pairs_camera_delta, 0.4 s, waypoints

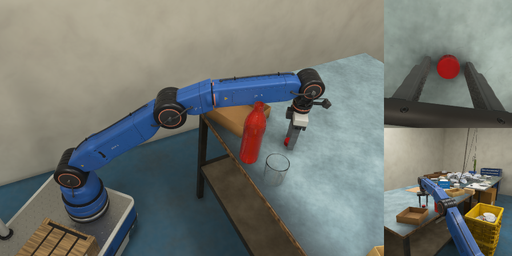R 397 52 1190, -1 74 68, -21 66 -72, 61. Camera 856, 1 -74 -68

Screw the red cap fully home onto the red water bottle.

position x=-1 y=+3 z=+3 rotation rx=+0.1 ry=-0.2 rz=+0.2 grip=-40
